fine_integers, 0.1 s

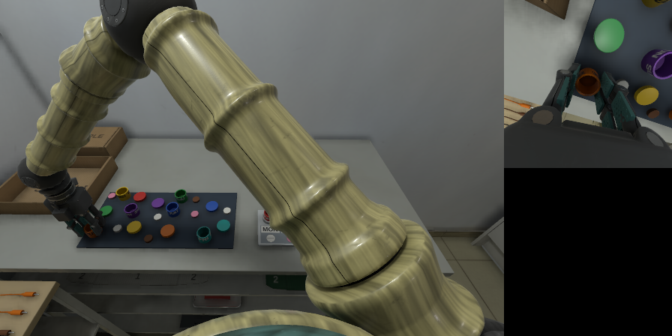R 689 250 42, 0 0 -100, -32 -95 0, 38. Base. Head -24 42. Camera 126 -34 640, 67 -31 -67, -41 -91 0
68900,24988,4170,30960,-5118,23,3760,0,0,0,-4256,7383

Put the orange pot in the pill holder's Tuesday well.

68879,24896,5146,30963,-5125,19,3038,13,0,1,-4226,7383
